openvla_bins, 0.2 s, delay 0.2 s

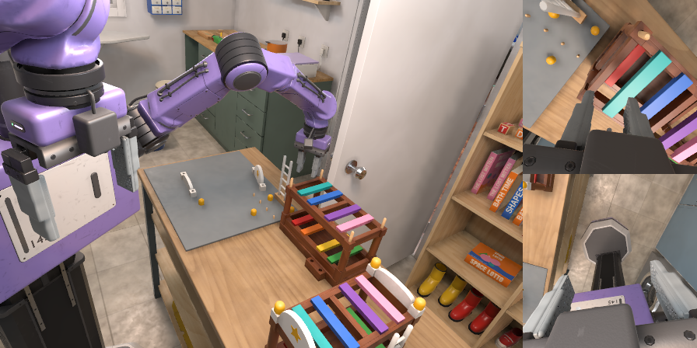R -191 29 382, -10 84 54, -49 43 -76, 94. L 143 -13 1065, -9 84 54, 87 33 -37, 38. Base. Camera 793, 10 -84 -54

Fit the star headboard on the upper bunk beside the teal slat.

128 128 128 128 128 128 255 104 117 155 131 110 117 103 128 128 128
